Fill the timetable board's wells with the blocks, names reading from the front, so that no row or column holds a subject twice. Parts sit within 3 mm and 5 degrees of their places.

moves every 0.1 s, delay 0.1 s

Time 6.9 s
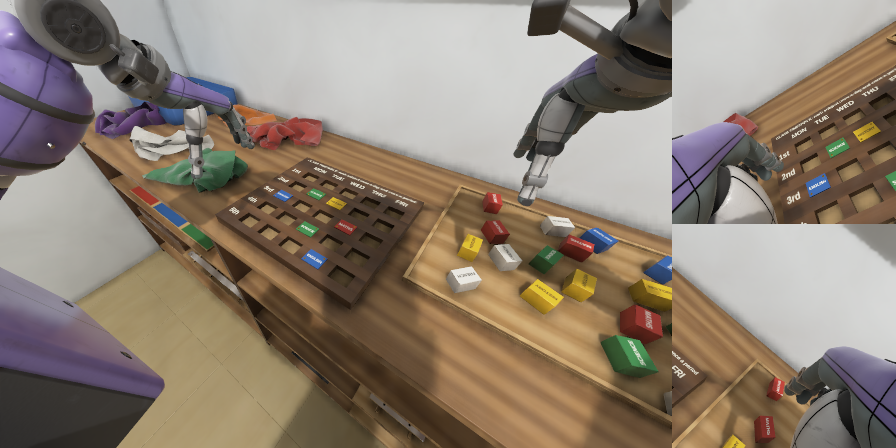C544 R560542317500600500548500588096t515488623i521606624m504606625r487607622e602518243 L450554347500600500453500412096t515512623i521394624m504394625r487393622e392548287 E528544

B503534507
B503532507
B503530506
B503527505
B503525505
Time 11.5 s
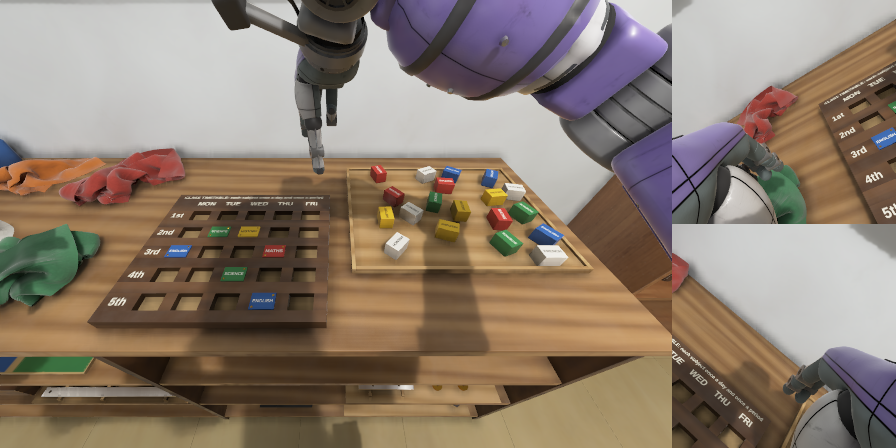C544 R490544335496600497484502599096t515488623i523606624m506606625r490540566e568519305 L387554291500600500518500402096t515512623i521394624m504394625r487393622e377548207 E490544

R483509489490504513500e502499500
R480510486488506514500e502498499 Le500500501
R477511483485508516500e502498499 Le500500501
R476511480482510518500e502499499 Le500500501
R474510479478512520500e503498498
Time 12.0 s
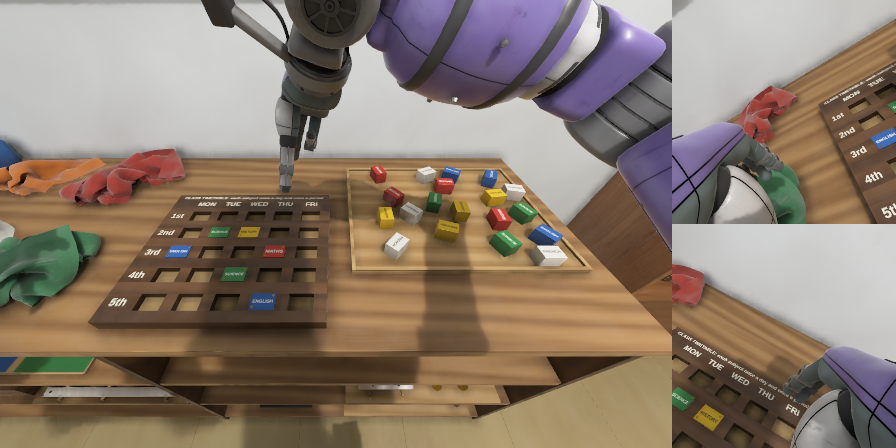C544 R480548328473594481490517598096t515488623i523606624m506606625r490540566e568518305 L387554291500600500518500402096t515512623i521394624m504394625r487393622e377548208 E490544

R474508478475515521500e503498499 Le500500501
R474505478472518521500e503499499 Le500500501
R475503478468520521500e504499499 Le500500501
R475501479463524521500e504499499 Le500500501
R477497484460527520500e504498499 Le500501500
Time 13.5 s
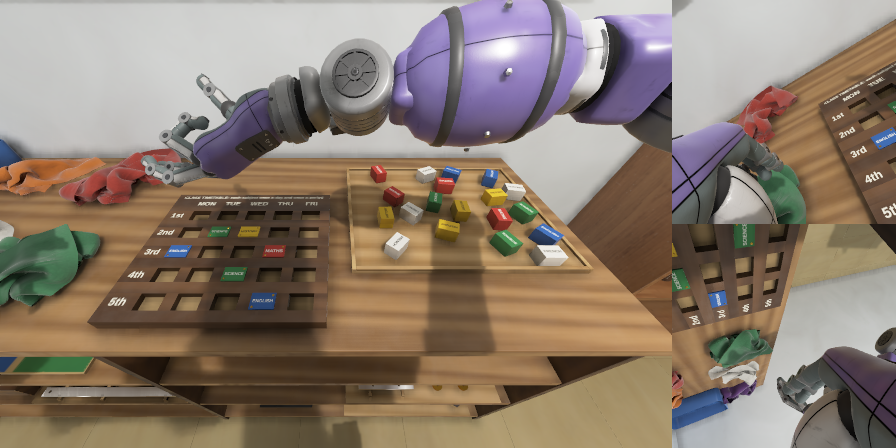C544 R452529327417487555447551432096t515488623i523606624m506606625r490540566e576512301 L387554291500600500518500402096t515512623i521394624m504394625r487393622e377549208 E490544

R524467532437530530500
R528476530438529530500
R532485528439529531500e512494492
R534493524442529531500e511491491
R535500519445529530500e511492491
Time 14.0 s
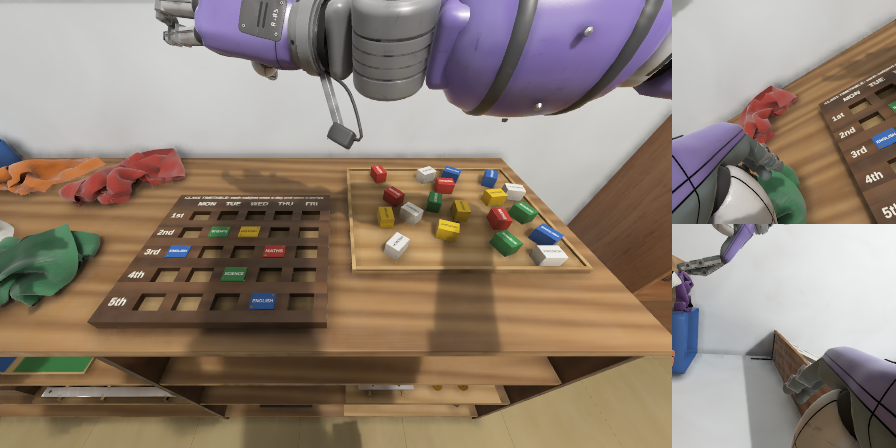C544 R466515344453537580418447476096t515488623i523606624m506606625r490540566e582507297 L387554291500600500518500402096t515512623i521394624m504394625r487393622e377549208 E490544

R536508514447531530500e509493492
R537518510452533526500e507493493
R539530508457535519500e504493495
R541540504463535511500e501494497
R542544500467535505500e499494498
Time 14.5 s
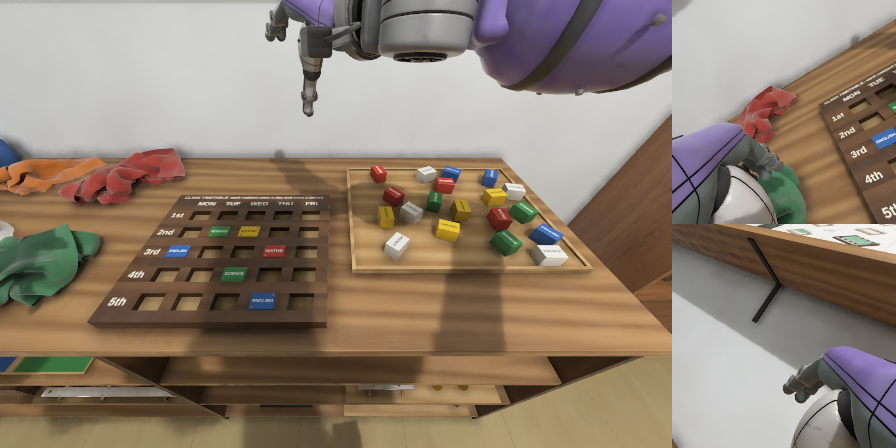C544 R486524350462578549466439572096t515488623i523606624m506606625r490540566e586503293 L387554291500600500518500402096t515512623i521394624m504394625r487393622e377549208 E490544

R542541494472534502500e497494499
R541537489476532499500e497494499
R541532484478531497500e497494499
R538528482481528496500e497494499
R535522481484525495500
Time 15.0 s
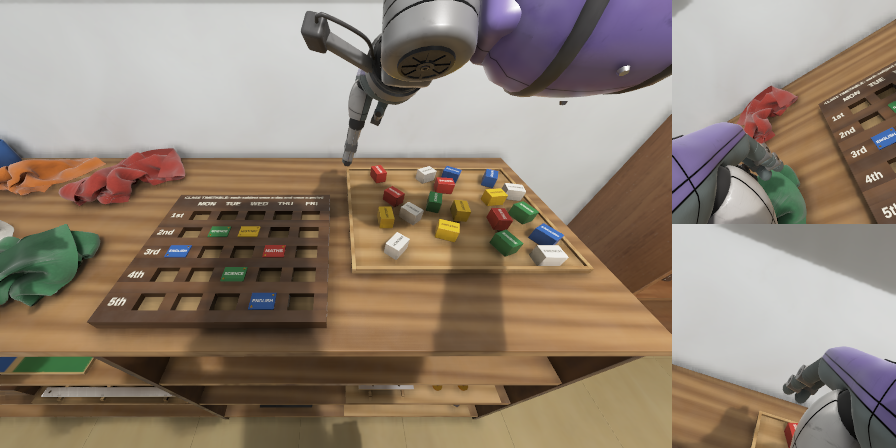C544 R508545345479595523522482596096t515488623i523606624m506606625r490540566e586501292 L387554291500600500518500402096t515512623i521394624m504394625r487393622e377548208 E490544

R531516480487523494500
R528513481489520493500
R523509483491516493500
R519506485493513494500
R515504488495510495500
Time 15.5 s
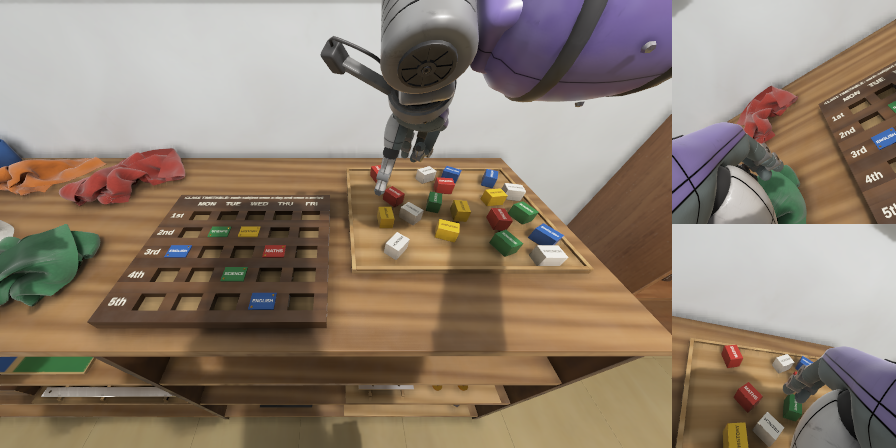C544 R525554335494600506557499582096t515488623i523606624m506606625r490540566e586500291 L387554291500600500518500402096t515512623i521394624m504394625r487393622e377549208 E490544

R511503491496507496500
R506502495497504497500
hold
hold
R500505500500500500500t500501500i500497501m500499500 L495500496
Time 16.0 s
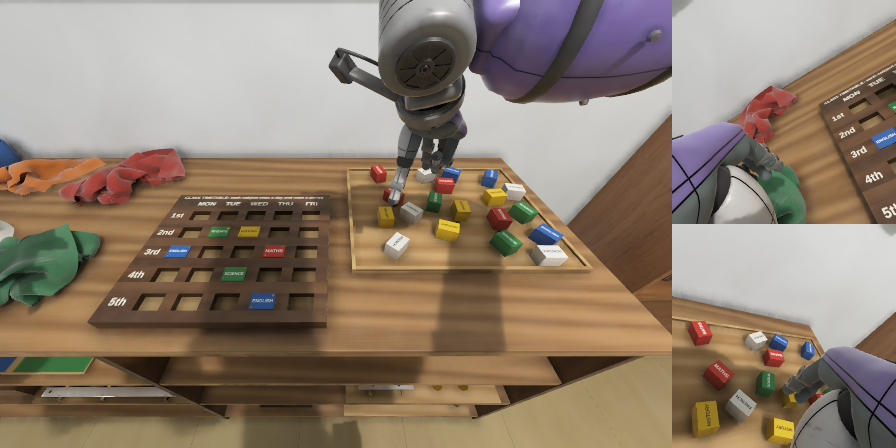C544 R530555330500600500567500575096t515488623i523606624m506606625r490540566e586500291 L387554291500600500518500402096t515512623i521394624m504394625r487393622e377549208 E490544

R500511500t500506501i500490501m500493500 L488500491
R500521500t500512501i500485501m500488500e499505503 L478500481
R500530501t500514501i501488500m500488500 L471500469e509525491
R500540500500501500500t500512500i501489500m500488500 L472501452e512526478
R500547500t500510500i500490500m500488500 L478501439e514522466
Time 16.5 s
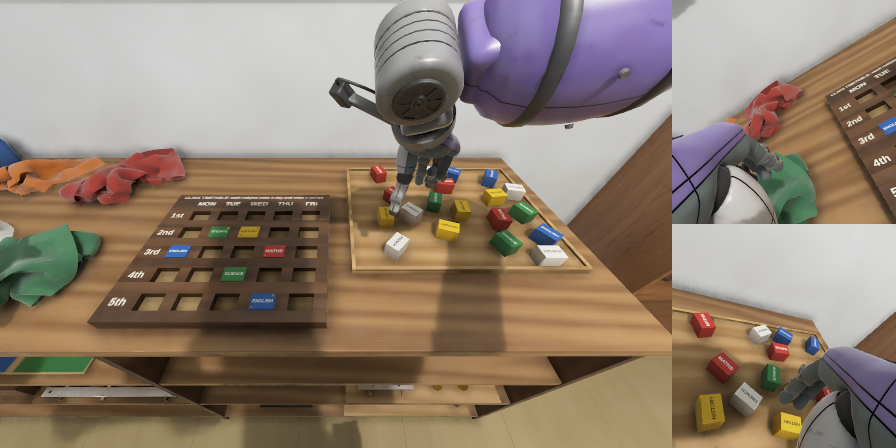C544 R530563330500600500567500575079t515499624i523591626m506595625r490540566e585502293 L379554283500600500518500402096t515512623i521394624m504394625r487393622e380556206 E490544

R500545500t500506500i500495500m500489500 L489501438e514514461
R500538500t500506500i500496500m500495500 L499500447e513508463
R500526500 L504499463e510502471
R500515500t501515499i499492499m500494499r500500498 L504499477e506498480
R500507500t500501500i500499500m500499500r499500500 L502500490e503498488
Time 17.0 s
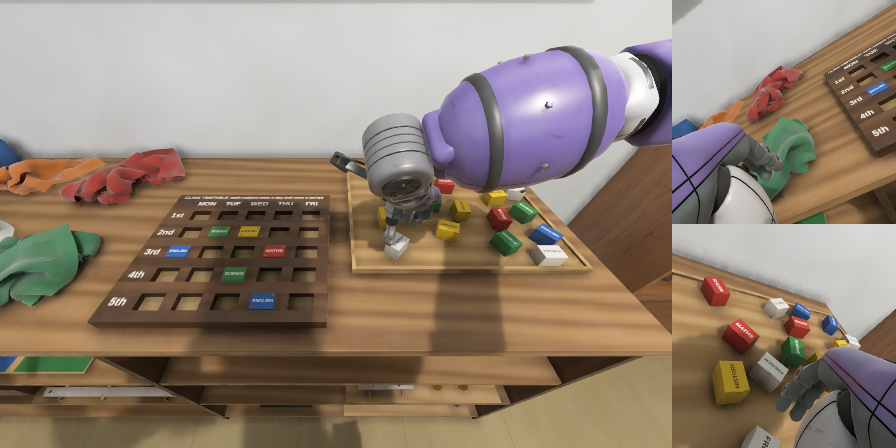C544 R530583330500600500567500574057t515510624i524582626m506583625r490540566e583511298 L374554256500600501518501402096t515512623i521394624m504394625r487393622e387564189 E490544

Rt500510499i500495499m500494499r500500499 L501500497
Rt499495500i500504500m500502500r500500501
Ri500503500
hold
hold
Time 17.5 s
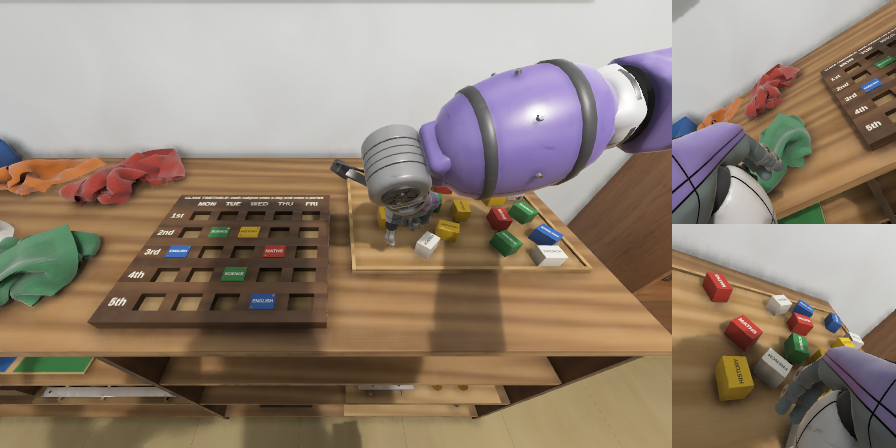C544 R530585330500600500567500574050t515515624i523580625m506580625r490540566e583512298 L374554254500600500518500402096t515512623i521394624m504394625r487393622e387563186 E490544

hold
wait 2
R505500502500498500500
R513500504500496500500
R526500508500492500500
R538500512500488500500
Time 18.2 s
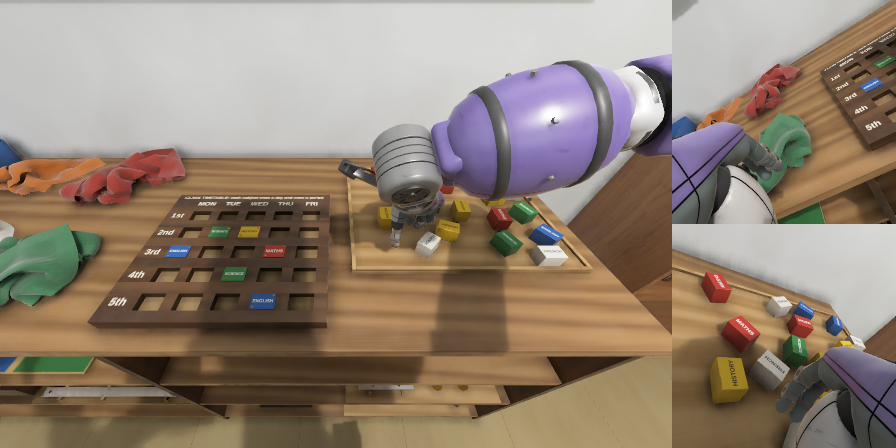C544 R534585331500600500564500577053t515513624i524581625m506581625r490540566e586513296 L374554254500600500518500402096t515512623i521394624m504394625r487393622e387563186 E490544

R551500517500485500500
R559500519500482500500
R561500520500481500500
R564500520501481500500
R562500520501481500500
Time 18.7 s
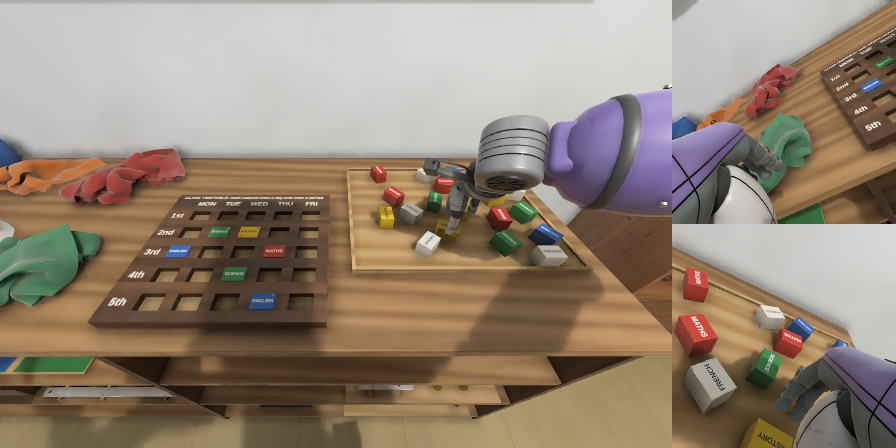C544 R561585341500600499539501592053t515513624i524581625m506581625r490540566e610519277 L374554254500600500518500402096t515512623i521394624m504394625r487393622e387563186 E490544

R561500520501481500500
R554499517500484500500
R547500514500486500500
R533500511501490500500
R520500507501494500500
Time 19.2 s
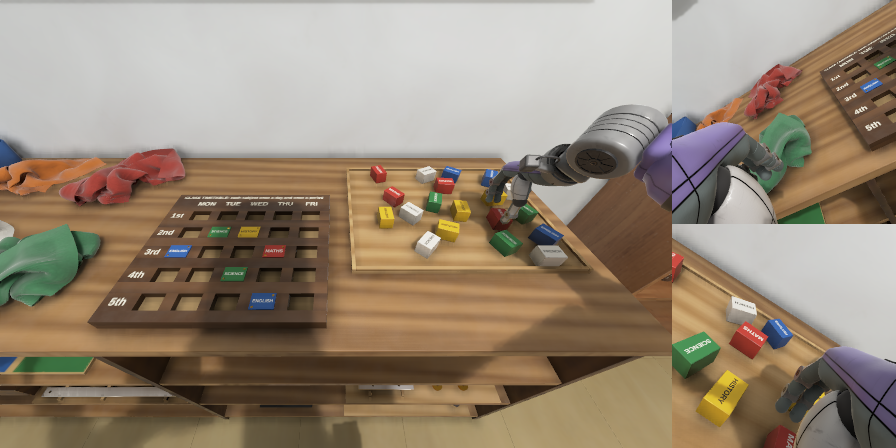C544 R589585350500600500511501599053t515513624i524581625m506581625r490540566e620527259 L374554254500600500518500402096t515512623i521394624m504394625r487393622e387563186 E490544

R509500503
hold
hold
hold
R499509500t500506500i500495500m500496500
R499518500500499499500
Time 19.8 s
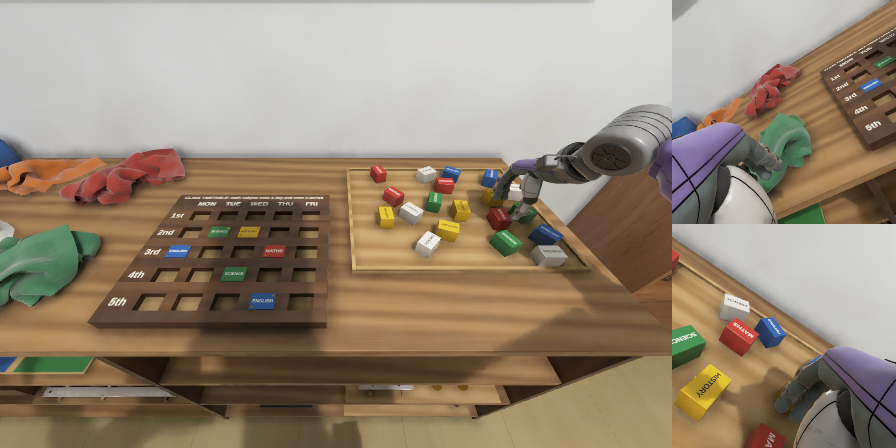C544 R593585351500600500508500600053t515513624i524581625m506581625r490540566e621528258 L374554254500600500518500402096t515512623i521394624m504394625r487393622e387563186 E490544

R500521500i500495500m500496500
R500516500t500504500i500495500m500496500
R500508499t500503500i500495500m501496500
Rt500503500i500495500m501496500
Rt500498500i500501500m500496500
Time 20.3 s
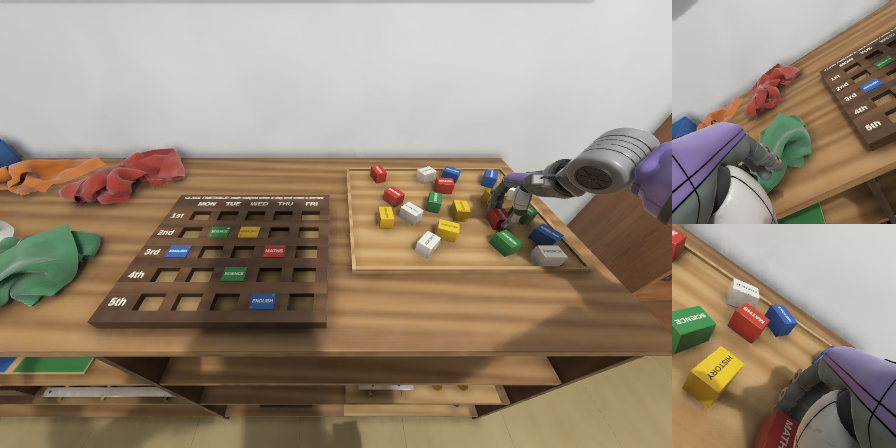C544 R592593351500600500507500600040t515519624i524574625m506575625r490540566e621529259 L374554254500600500518500402096t515512623i521394624m504394625r487393622e387563186 E490544

Rt501502500i500499500m499500500
Rt501508499i500497500m500498500r500500498
Rt501515498i499493499m500496499r500500497
R500498501t501515497m500495498
R500489501t501515497i499491498m500493498r500500497
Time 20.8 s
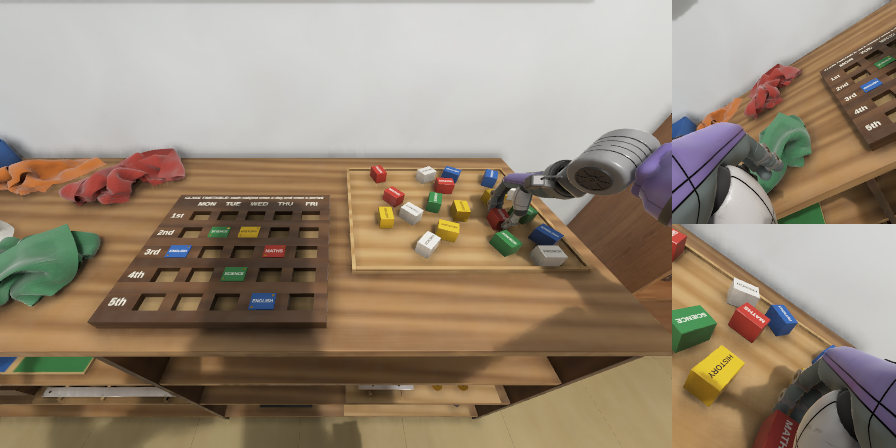C544 R592593350500600500507500600038t515520624i524573626m506574625r490540564e621529259 L374554254500600500518500402096t515512623i521394624m504394625r487393622e387563186 E490544

R499478500r500500497
R494472498500498500500
R486471495500494500500r500501497
R472478491500488500500
R459486486500482500500
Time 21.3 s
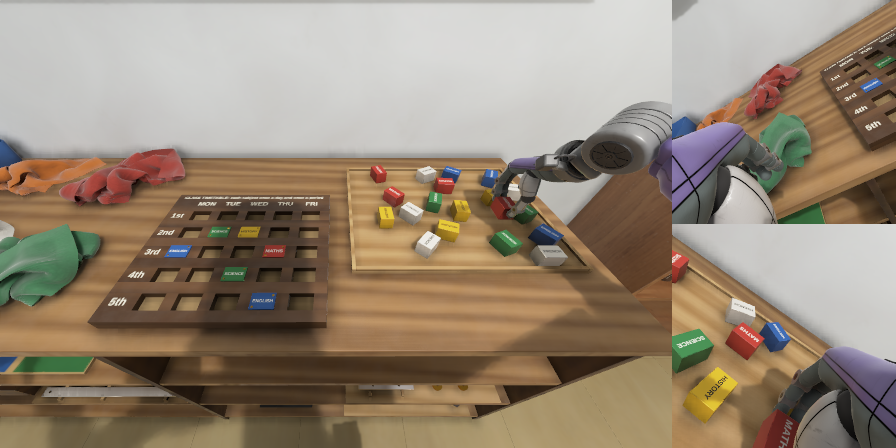C544 R590582350500600500503500600037t515521624i524573625m507573625r490541560e621528257 L374554254500600500518500402096t515512623i521394624m504394625r487393622e387563186 E490544

R446494481499477500500r500501497
R437498478499473500500
R434500478500472500500
R434501477500471501500e491490519 Le500501500
R432501476499470501500
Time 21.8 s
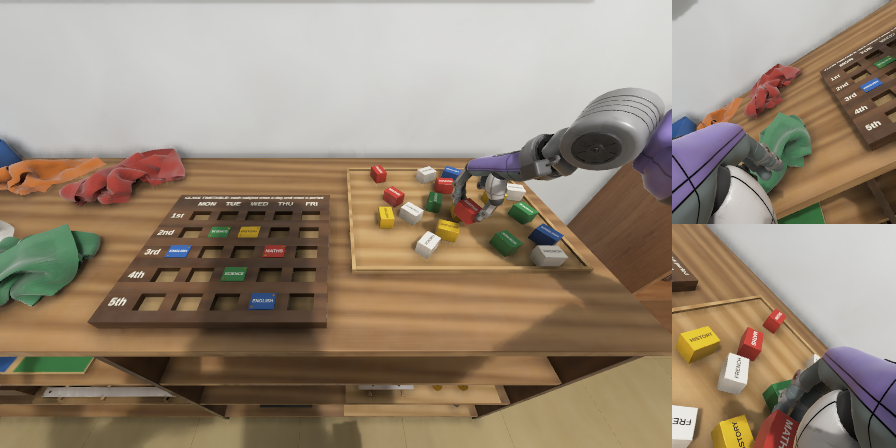C544 R563579340501600501463500593037t515521624i524573625m507573625r490542556e620527260 L374554254500600500518500402096t515512623i521394624m504394625r487393622e387563186 E490544

R434500477499472501500
R433500477499471500500
R432500477500471500500e475487536
R432500477500471501500e469486538
R434500477500472501500e464487538
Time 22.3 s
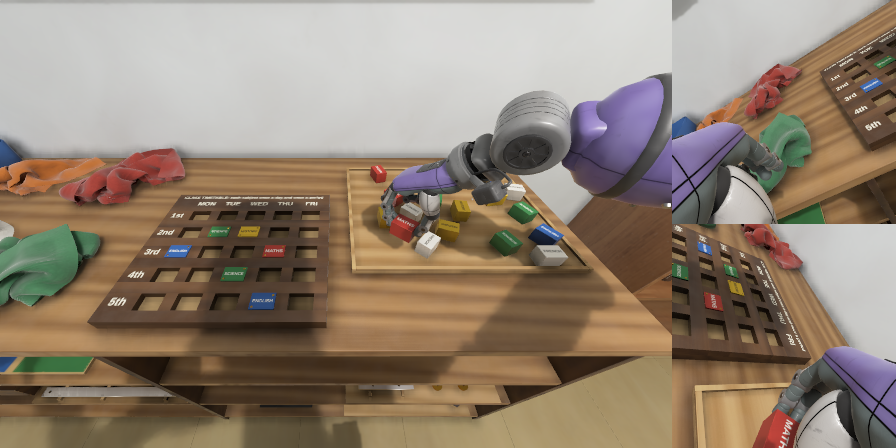C544 R527579328501600500421501562037t515521624i524573625m507573625r490542556e610520276 L374554254500600500518500402096t515512623i521394624m504394625r487393622e387563186 E490544

R432500477500471501500
R434501478500471501500
R441506480499475500500
R452511483499480500500e459503526
R465518488500485501500e467507519
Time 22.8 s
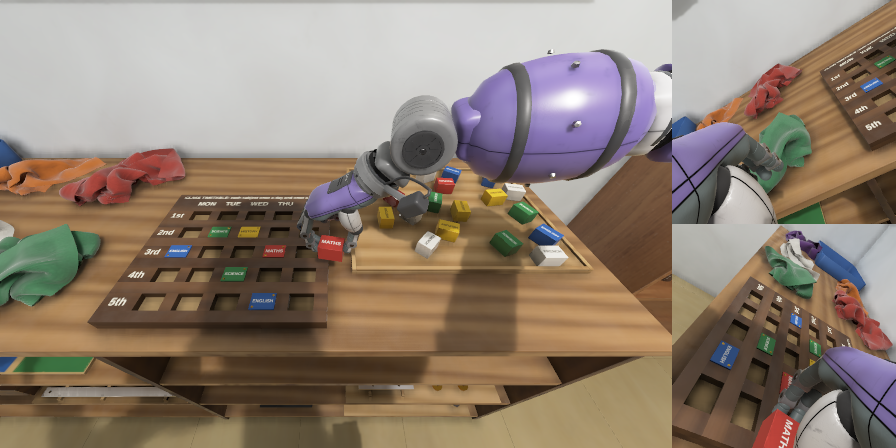C544 R494580317501600500401501517037t515521624i524573625m507573625r490542556e589517296 L374554254500600500518500402096t515512623i521394624m504394625r487393622e387563186 E490544

R479521494500491501500
R491515497500496501500
hold
hold
hold
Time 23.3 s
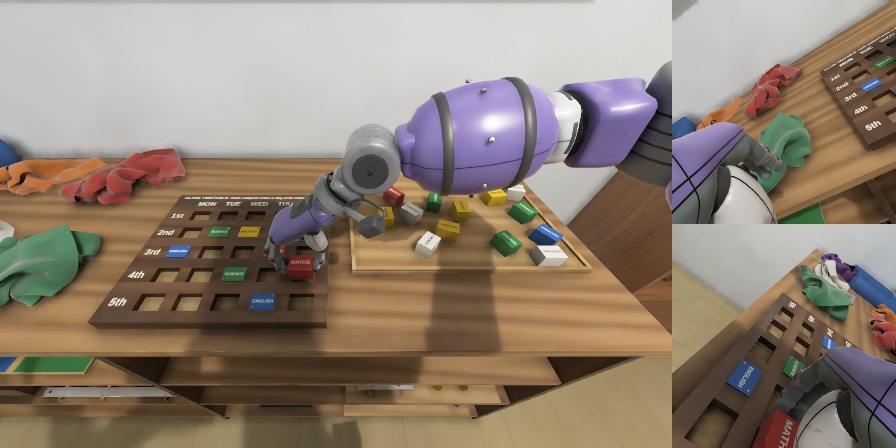C544 R484587313500600500400500501037t515521624i524573625m507573625r490542556e578521301 L374554254500600500518500402096t515512623i521394624m504394625r487393622e387563186 E490544

hold
hold
R501502500
R501504500
R502505501
R501505501
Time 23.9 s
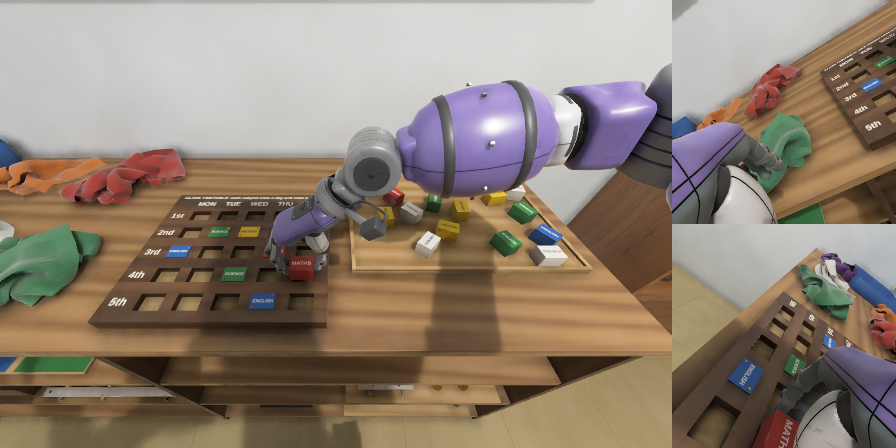C544 R484588313500600500400500502037t515521624i524573625m507573625r490542556e579521301 L374554254500600500518500402096t515512623i521394624m504394625r487393622e387563186 E490544

R500506500
R500506500
R500506500
R500506500
R500505500
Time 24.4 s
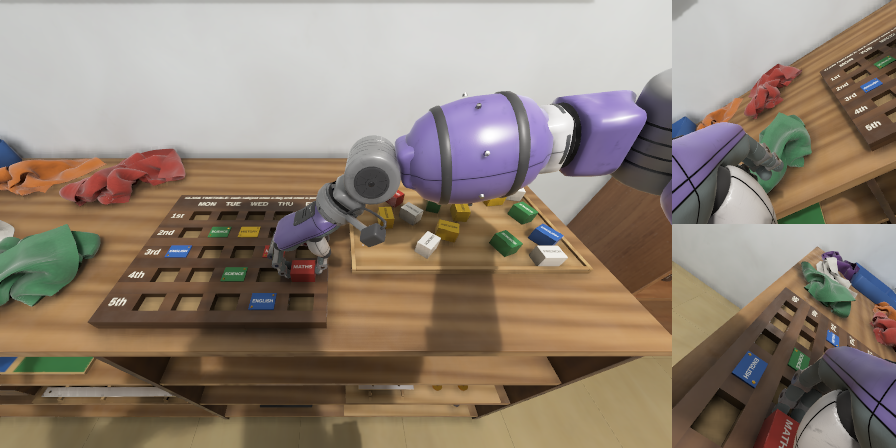C544 R484591313500600500400500502037t515521624i524573625m507573625r490542556e579523302 L374554254500600500518500402096t515512623i521394624m504394625r487393622e387563186 E490544

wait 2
R500501500t500511498i499494499m500495499r500501500
Rt500504500i500498500m500498500
Rt500499500i500501500m500501500r500499500
R500500500499500499500t500499500i500501500m500501500r500499500
R500499500t500498500i500502500m500502500
R500495500500500500500t500498500i500502500m500502500
R500489500t500495500i500506500m500506500r500500502
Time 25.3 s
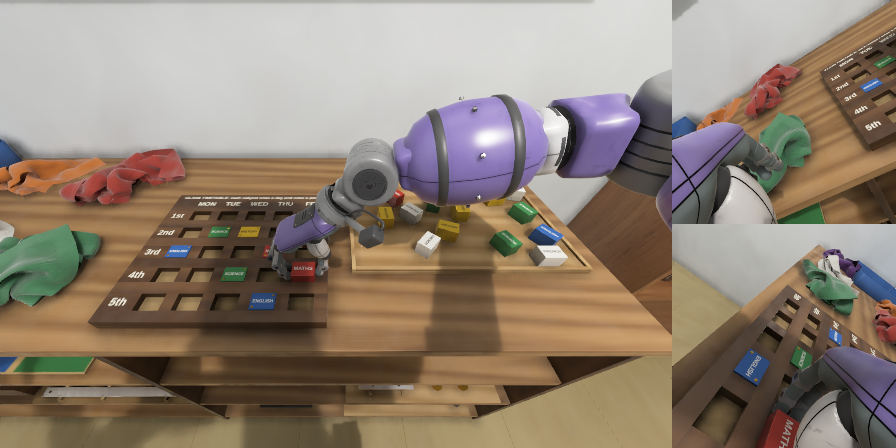C544 R484592313501600499400501502041t514519624i524575626m507575625r490542556e578523302 L374554254500600500518500402096t515512623i521394624m504394625r487393622e387563186 E490544

R501483500t500494500i500506500r500499505
R506480501r500499505
R513481501r500499506e513490493 Le500501500
R526486502r500499505e524495487
R540492504e533501481
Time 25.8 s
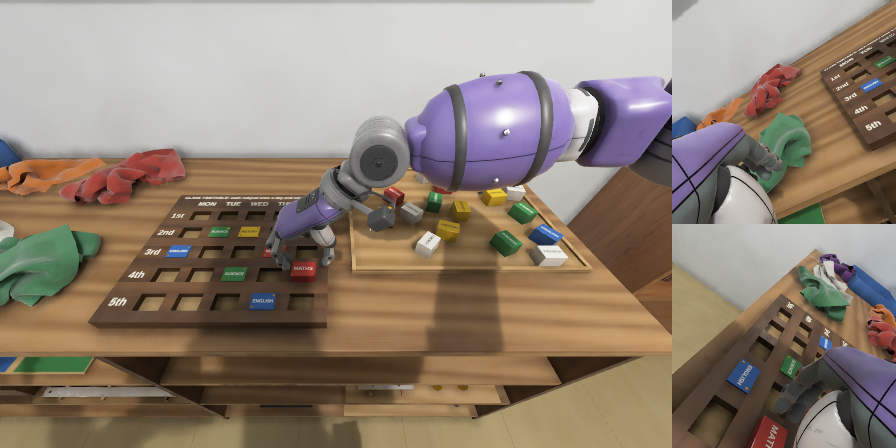C544 R487583313500600500400500502053t514512624i524581626m507581625r490541562e582520300 L374554254500600500518500402096t515512623i521394624m504394625r487393622e387563186 E490544

R553496505r500500502e542505473
R560499505
R565500505
R565500506
R565501506
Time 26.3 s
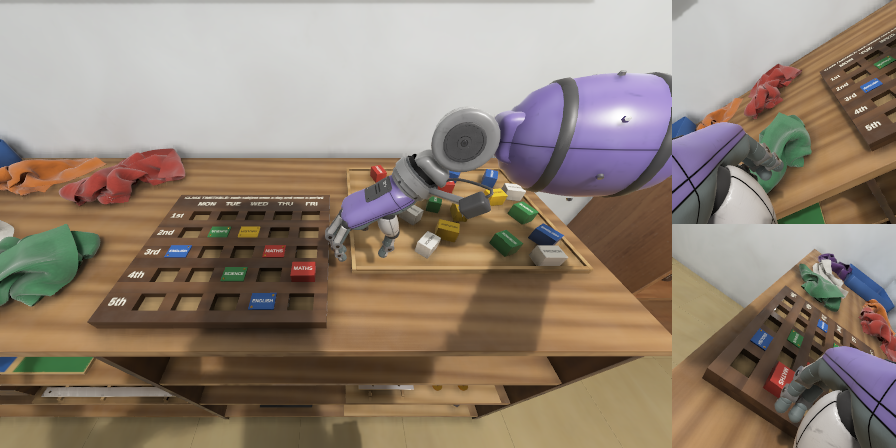C544 R514581316500600500400500502054t514512624i524581626m507581625r490540566e603523285 L374554254500600500518500402096t515512623i521394624m504394625r487393622e387563186 E490544

R565501506e530508461
R565500506e523506464
R567500507e520505466
R567500507500499499500
R566501506
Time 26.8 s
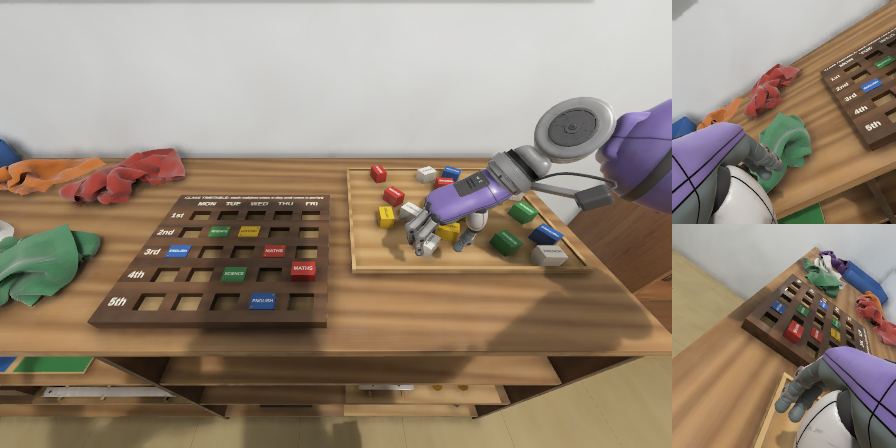C544 R547581319500600500400500502054t514512624i524581626m507581625r490540566e618528265 L374554254500600500518500402096t515512623i521394624m504394625r487393622e387563186 E490544

R566501506
R565500507
R567500507
R564501506
R559503506
